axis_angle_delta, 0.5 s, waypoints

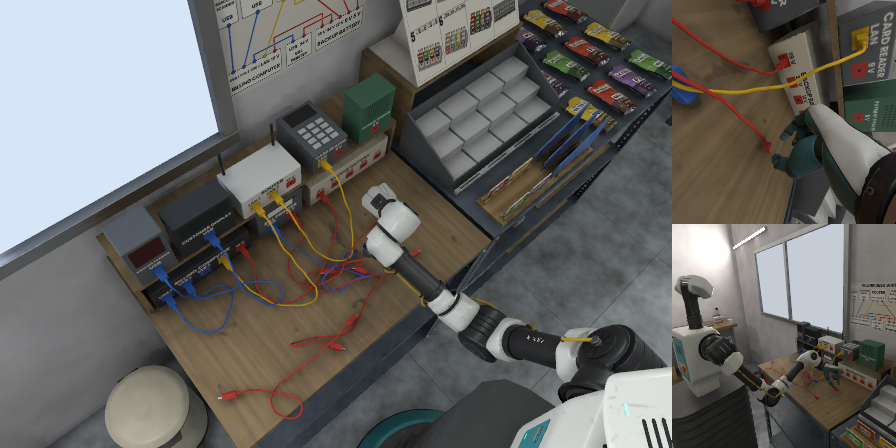R 550 -410 874, -11 -50 -86, 98 -20 -1, 13, tips 15 27 124, 15 67 125, 6 43 74, -10 40 66, -21 39 60. Base. Camera 296 249 1967, 26 -43 -86, -81 -58 5

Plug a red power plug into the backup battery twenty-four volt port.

position: -0.2 0.0 -1.3; rotation: 0.84 -0.13 0.52 14.5; gripper: 1.3; thumb: 0.0 0.0 0.0; index: 0.0 0.0 0.0; middle: 0.0 0.0 0.0; ring: 0.0 0.0 0.0; little: 0.0 0.0 -0.1
base: 0.0 0.0 0.0
